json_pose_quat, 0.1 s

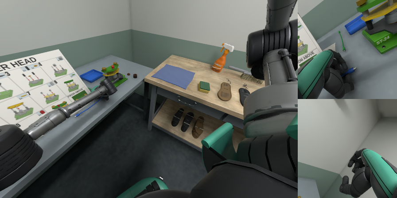R 482 -234 592, 75 0 -66, 66 0 75, 15, tips 17 26 106, 17 68 108, 6 44 74, -10 40 66, -21 39 59. L 662 -47 -1, 23 -2 -97, -84 -52 -18, 7, tips 17 -31 106, 18 -63 108, 6 -43 74, -10 -40 66, -22 -39 60. Base. Head -30 38. Camera 125 -44 456, 60 -40 -70, -50 -86 6
{"right": {"position": [0.482, -0.234, 0.592], "rotation": [0.290, 0.643, 0.646, 0.290], "gripper": 0.015, "thumb": [0.017, 0.026, 0.106], "index": [0.017, 0.068, 0.108], "middle": [0.006, 0.044, 0.074], "ring": [-0.010, 0.040, 0.066], "little": [-0.021, 0.039, 0.059]}, "left": {"position": [0.662, -0.047, -0.001], "rotation": [0.045, -0.865, 0.489, -0.104], "gripper": 0.007, "thumb": [0.017, -0.031, 0.106], "index": [0.018, -0.063, 0.108], "middle": [0.006, -0.043, 0.074], "ring": [-0.010, -0.040, 0.066], "little": [-0.022, -0.039, 0.060]}, "base": [0.000, 0.000, 0.000], "head": [-0.531, 0.669]}

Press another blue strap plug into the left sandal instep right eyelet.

{"right": {"index": [0.018, 0.068, 0.107], "little": [-0.021, 0.040, 0.059]}, "left": {"position": [0.663, -0.047, -0.003], "rotation": [0.046, -0.865, 0.489, -0.105], "middle": [0.007, -0.043, 0.074], "little": [-0.021, -0.038, 0.060]}}
